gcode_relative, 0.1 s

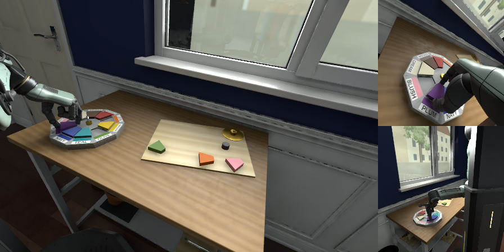R 104 355 50, 0 0 -100, 99 16 0, 30, tips 19 22 149, 19 88 150, 8 54 76, -14 52 68. Camera 295 -327 440, 37 76 -54, 92 -37 10

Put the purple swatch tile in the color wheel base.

G91 G1 X0.0 Y0.0 Z-1.3 A0.0 B0.0 C0.0 S14.7
